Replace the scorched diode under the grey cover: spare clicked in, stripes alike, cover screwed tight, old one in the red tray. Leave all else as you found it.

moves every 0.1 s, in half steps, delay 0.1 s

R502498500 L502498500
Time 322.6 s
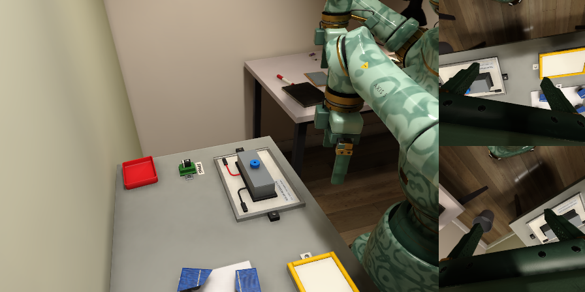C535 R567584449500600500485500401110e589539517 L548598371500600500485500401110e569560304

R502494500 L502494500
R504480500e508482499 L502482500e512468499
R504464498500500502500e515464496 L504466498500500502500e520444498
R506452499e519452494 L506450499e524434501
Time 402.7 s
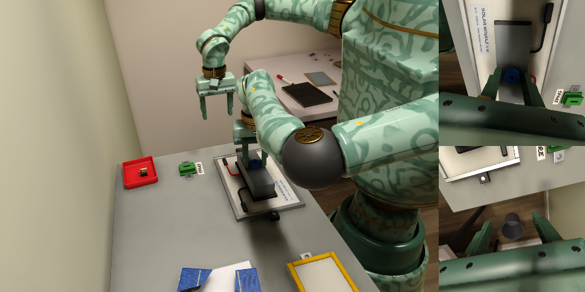C535 R490618460500600500403500477071e527549522 L513628409499600499403499475036e527567340

L502500500500382498500e494476501
L500500500500382498500
L500498500500380500500
L502498500500382500500
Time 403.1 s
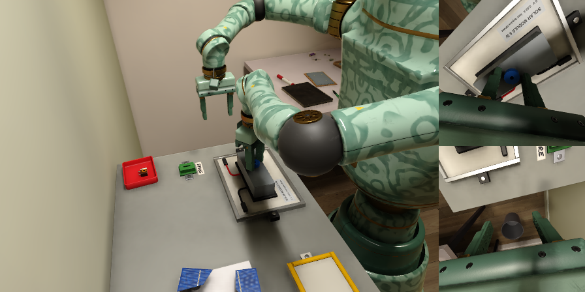C535 R490618460500600500403500477071e527549522 L513628409500600499459499409036e526560341

L502500500500382500500e498476504
L500500500500382500500
L500500500502384500500
L502500498500398500500
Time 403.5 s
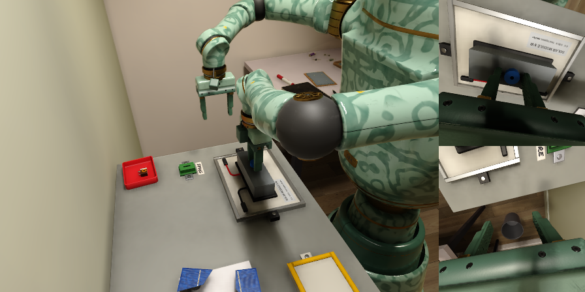C535 R490618460500600500403500477071e527549522 L513628410500600500545500411036e525554342

L502498498500438500500
hold
hold
hold
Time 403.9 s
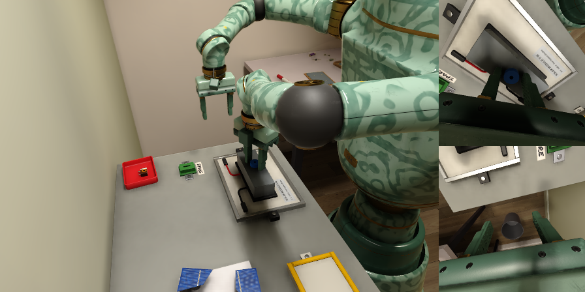C535 R490618460500600500403500477071e527549522 L513628409500600500567500426036e525551342

L502500502500528500480
L502500502500560500500
L500498500500586500500
L500498500500602500500e503534492
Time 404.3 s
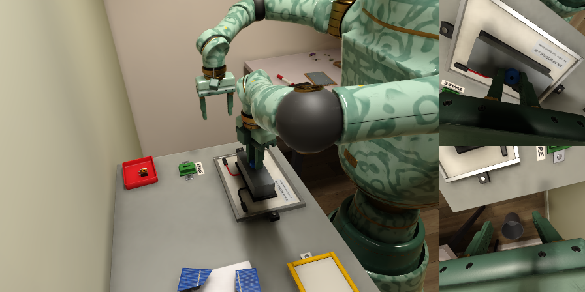C535 R490618460500600500403500477071e527549522 L513628410500600500534500406025e525554342

L502498500500610500500
L502498500500612500500
L502498500500612500500
L502498500500612500500
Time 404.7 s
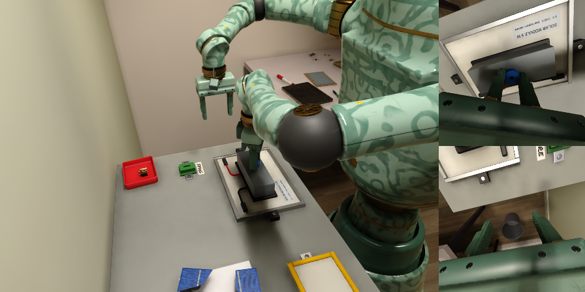C535 R490618460500600500403500477071e527549522 L513628409500600500453500412025e526561340

L502498500500612500500
L502498500500610502500
L502498500500610502500e506532497
L502496500500612502500
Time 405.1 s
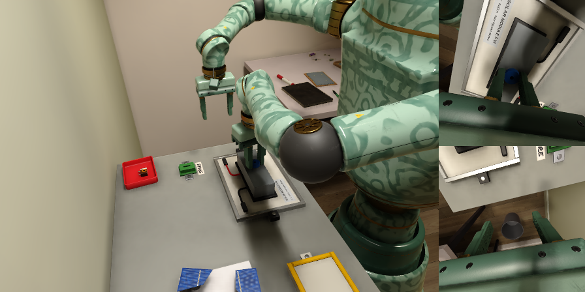C535 R490618460500600500403500477071e527549522 L513628409500600499403500476025e527567340

L502496500500612502500
L502496500502612502500
L502496500502612502500
L502496500502610502500e510530501
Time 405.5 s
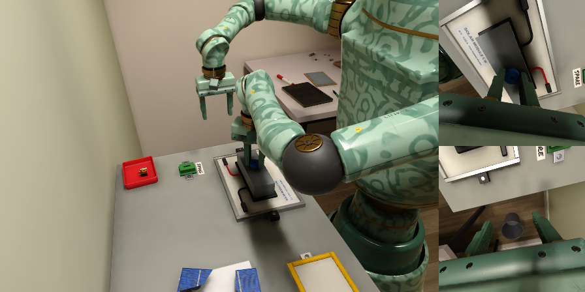C535 R490618460500600500403500477071e527549522 L513629409500600499424501565025e529573340

L502496500502612502500
L502496500502612502500
L502496500502614502500
L502496500502612502500e512530501
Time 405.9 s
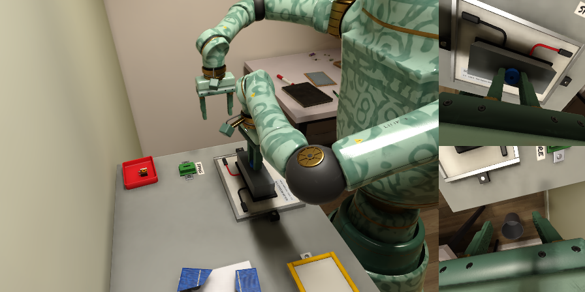C535 R490618460500600500403500477071e527549522 L513629409500600499498501600025e531578341

L502494500502612502500
L502494500502612502500
L502494500502614500500
L502494498502614500500e513530506
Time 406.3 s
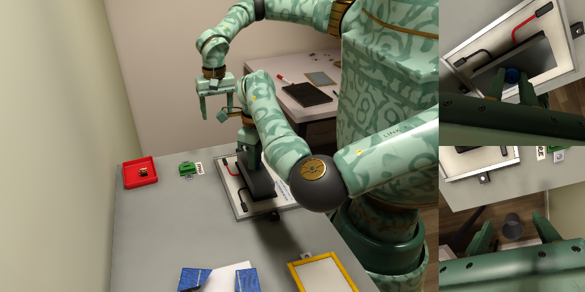C535 R490618460500600500403500477071e527549522 L513629409500600499573501568025e533584342

L502494498502612502500
L502494498502612502500
L500494498502606502500
L500494498500596502500e513522510
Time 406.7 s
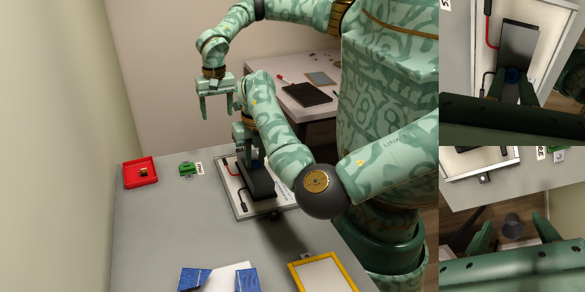C535 R490618460500600500403500477071e527549522 L513629409500600500600500493025e536590343

L500494498500558502500
L500494498500520502500
hold
hold
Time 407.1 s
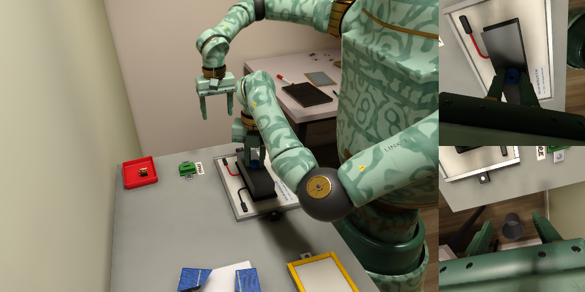C535 R490618460500600500403500477071e527549522 L513629409500600500597500475025e537592344

L502498498500500500500
hold
hold
hold
L502498500500500500500
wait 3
L500496498500470502511
L500494498500438500500
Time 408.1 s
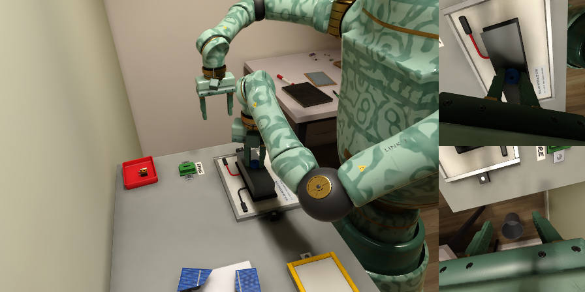C535 R490618460500600500403500477071e527549522 L513629409500600500597500478027e537591344

L500496498500414500500e489480491
L500498500500396500500
L502500500500390500500
L502500500502390498500e489476491
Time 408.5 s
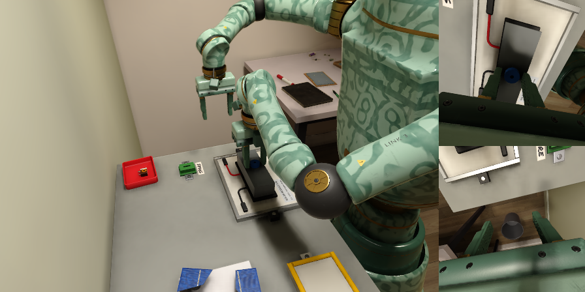C535 R490618460500600500403500477071e527549522 L513628409499600499590501544036e534586342

L502498500502388498500
L500498500500388498500e489476495
L500500500500388498500
L502500500500388500500
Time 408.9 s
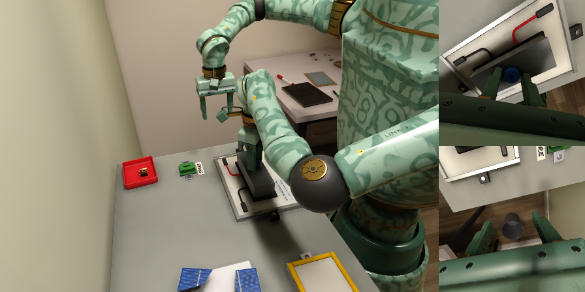C535 R490618460500600500403500477071e527549522 L513628409500600500527500596036e532581341

L502498500500388500500e490476497
L502498498500388498500
L500500498500390498500
L500500500500390500500
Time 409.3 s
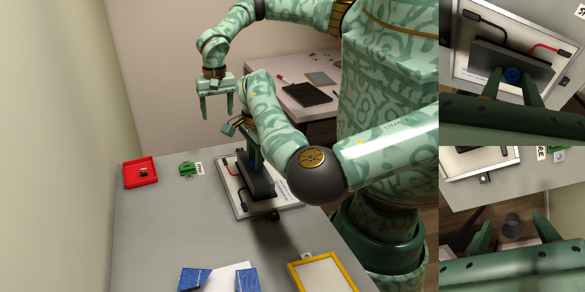C535 R490618460500600500403500477071e527549522 L513628409500600500446500584036e529575340

L500500500500388500500e494478499
L502498500500388498500
L502498500500386498500
L502500500500388500500
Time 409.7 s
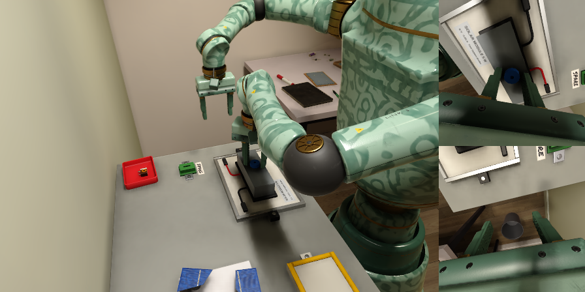C535 R490618460500600500403500477071e527549522 L513628409500600500401500515036e528569340

L500500500500390500500e494478501
L500498500500390498500
L500498500500386498500
L502500500500388500500
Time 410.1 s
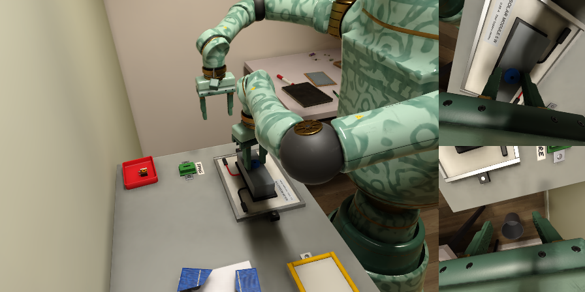C535 R490618460500600500403500477071e527549522 L513628409500600500430500428036e526563340

L502500500500390500500e498476502
L502498500500388500500
L502498500500386500500
L502500500500388500500
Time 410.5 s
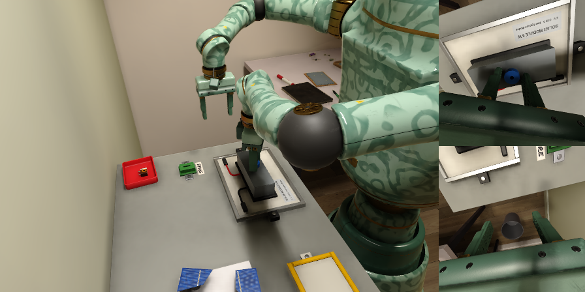C535 R490618460500600500403500477071e527549522 L513628410500600499496499400036e526557341

L500500500500394500500e498478504
L500498498500404500500
L502498498502442500500
L502498500502480500500
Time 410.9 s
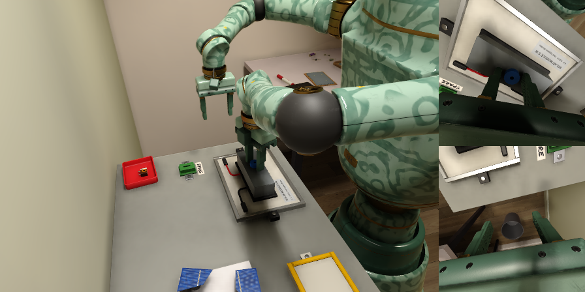C535 R490618460500600500403500477071e527549522 L513628409500600499565500424036e525552342

hold
L500500500
hold
hold
L502498500500528500481
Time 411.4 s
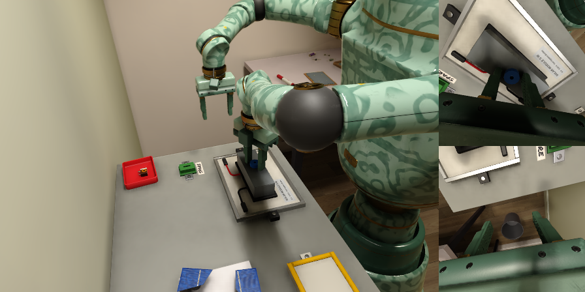C535 R490618460500600500403500477071e527549522 L513628410500600500567500426036e525553342

L500498500500560500500
L500500500500586500500
L500498500500602502500
L500498500500610502492
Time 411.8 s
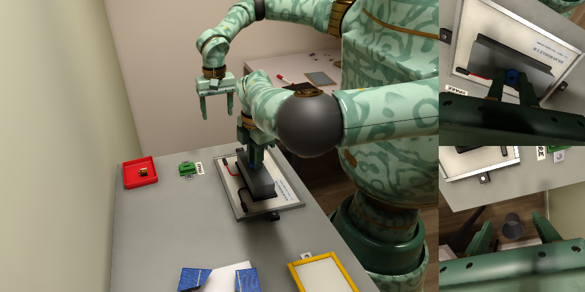C535 R490618460500600500403500477071e527549522 L513628410500600500525500403024e526557341

L500500500500482500500
hold
hold
hold
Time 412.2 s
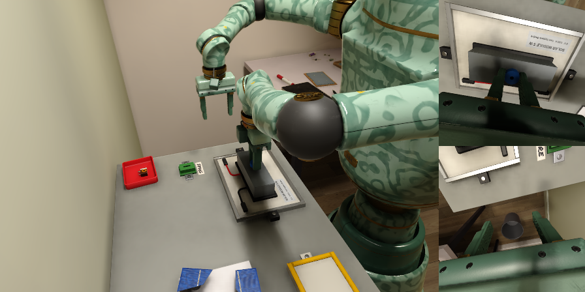C535 R490618460500600500403500477071e527549522 L513628410500600500521500402024e525556341

hold
L502498500500514500500
L502498500500530500500
L502498500500536500500
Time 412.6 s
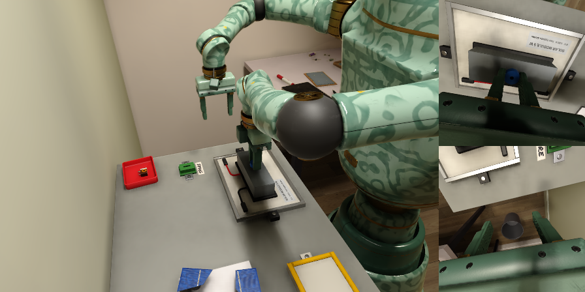C535 R490618460500600500403500477071e527549522 L513628410500600500513500401024e525556341

L500498500500530500500
L500498500500520500500
hold
hold
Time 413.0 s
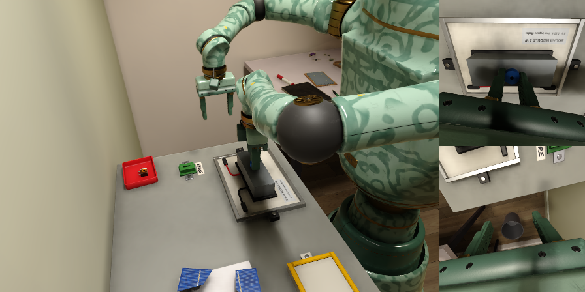C535 R490618460500600500403500477071e527549522 L513628410500600500501500400024e526557341

L502498500500504500519
hold
hold
L500500500
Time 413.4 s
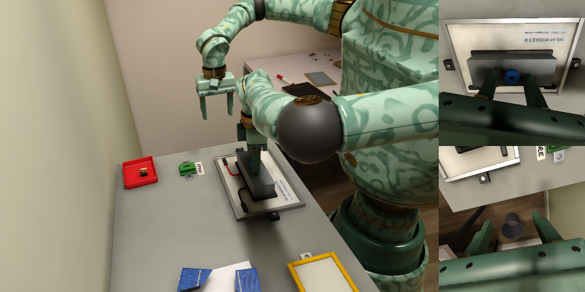C535 R490618460500600500403500477071e527549522 L513628410500600500499500400043e526557341

L500498500
L502482500
L504464497500500500508
L511452475
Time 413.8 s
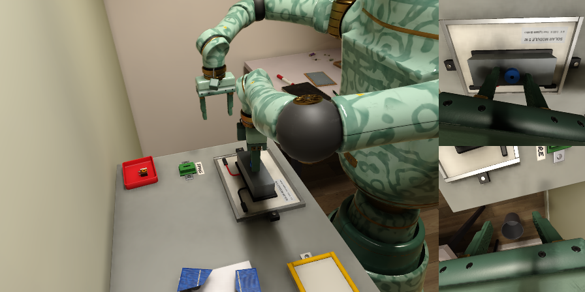C535 R490618460500600500403500477071e527549522 L513626410500600500499500400043e525554341

L522450454500500500513e506468448
L530460433
L536470422500500500511
L538474420
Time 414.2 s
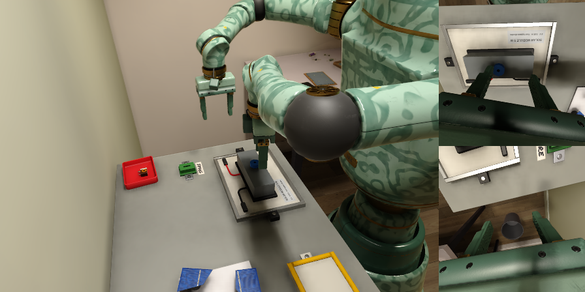C535 R490618460500600500403500477071e527549522 L519616397499600501499501400075e528548326

L535478426498500498505
L527484445498500498500
L519488462
L511494479
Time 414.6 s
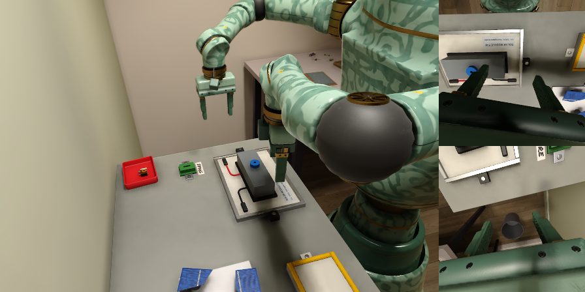C535 R490618460500600500403500477071e527549522 L525612384500600501499500400080e533544314

hold
hold
hold
hold
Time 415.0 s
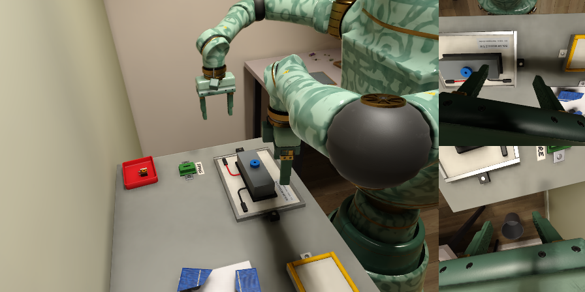C535 R490618460500600500403500477071e527549522 L525612383500600500499500400080e533544313

L502500500
hold
hold
hold
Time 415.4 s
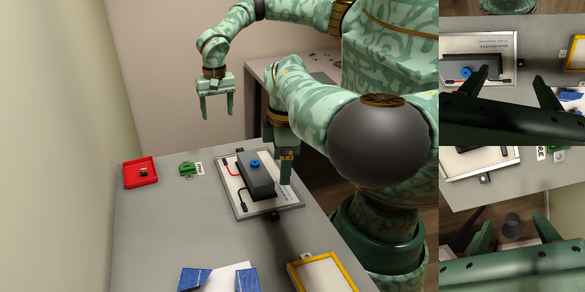C535 R490618460500600500403500477071e527549522 L525612383500600500499500400080e533544314

hold
hold
hold
hold
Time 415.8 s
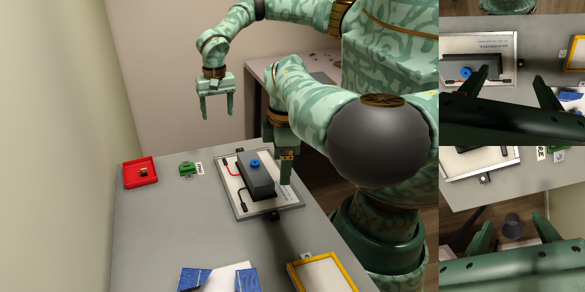C535 R490618460500600500403500477071e527549522 L525612383500600500499500400080e533544314

done
